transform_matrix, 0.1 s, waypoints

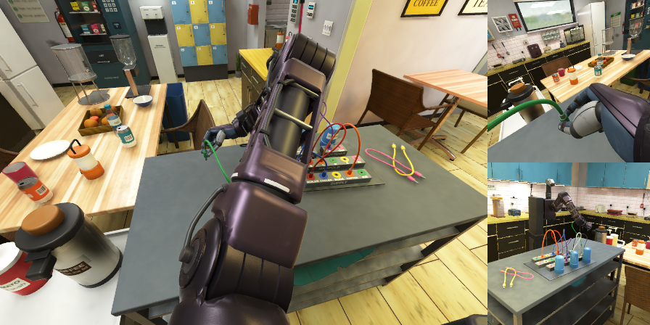R 206 -555 212, 47 66 -59, 82 -58 0, 3, tips 12 28 105, 13 50 105, 6 38 53, -9 36 47, -18 35 43. Base. Head -86 41. Camera 55 -89 590, 5 -75 -66, -100 -7 0
matrix: 0.343 0.816 0.465 0.206 0.483 -0.578 0.658 -0.555 0.806 -0.001 -0.592 0.212; gripper: 0.003; thumb: 0.012 0.028 0.105; index: 0.013 0.050 0.105; middle: 0.006 0.038 0.053; ring: -0.009 0.036 0.047; little: -0.018 0.035 0.043
base: 0.000 0.000 0.000
head: -1.499 0.723

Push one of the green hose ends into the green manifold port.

matrix: 0.247 0.909 0.336 0.225 0.536 -0.417 0.734 -0.521 0.807 -0.001 -0.590 0.277; gripper: 0.000; thumb: 0.016 0.050 0.096; index: 0.016 0.031 0.097; ring: -0.009 0.035 0.047; little: -0.018 0.034 0.043
head: -1.489 0.723
